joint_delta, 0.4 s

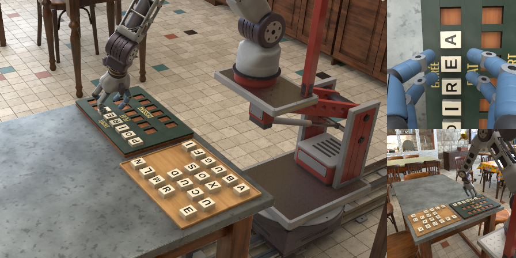R joints 0 37 107 -36 40 -151, 831 -91 73, 1 -38 -93, -100 -1 -1, 42, tips 18 -29 147, 18 29 147, -18 29 147, -18 -29 147. Torso joints 388. Base. Camera 1491 1342 936, -49 -70 -52, -83 55 4

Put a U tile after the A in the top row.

R387506484550545567499t500500500i500500500m500500500r500500500 B500500500
